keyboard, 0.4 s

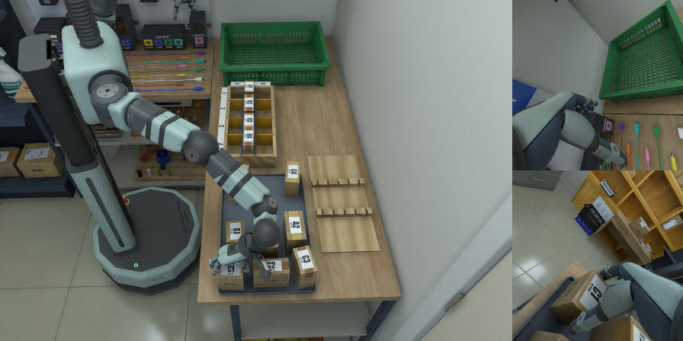R -71 1017 493, 1 100 -1, -100 1 2, 80, tips 12 -7 104, 20 86 105, 5 86 105, -9 34 55. L -293 815 1525, 1 100 0, -67 1 -74, 81, tips 13 10 103, 18 -89 104, 3 -89 105, -11 -90 102. Base. Camera 1098, 0 77 64, 100 0 0

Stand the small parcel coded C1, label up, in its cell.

R> x17 thumb 0 10 0 index 0 -8 0 middle 0 -9 0
